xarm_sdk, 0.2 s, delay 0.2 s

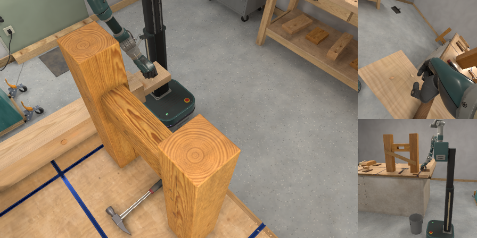R 311 -353 1023, -3 -2 -100, 94 33 -4, 9, tips 18 30 106, 18 64 108, 6 44 74, -10 40 66, -22 39 60. Camera 1265 -947 2204, -44 37 -82, 66 75 -1
arm.set_servo_cartesian([311.4, -352.8, 1023.0, -177.8, 0.4, 109.0])
arm.set_gripper_position(81)
arm.move_thumb(17.5, 29.6, 106.2)
arm.move_index(17.9, 63.9, 108.1)
arm.move_middle(6.1, 43.5, 74.3)
arm.move_ring(-9.7, 39.9, 66.2)
arm.move_little(-21.5, 39.2, 59.8)

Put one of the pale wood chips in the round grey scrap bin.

arm.set_servo_cartesian([325.3, -344.0, 1003.7, -177.8, 0.3, 109.0])
arm.set_gripper_position(80)
arm.move_thumb(17.5, 29.4, 106.2)
arm.move_index(17.8, 64.0, 108.1)
arm.move_middle(6.0, 43.2, 74.2)
arm.move_little(-20.5, 39.2, 59.7)
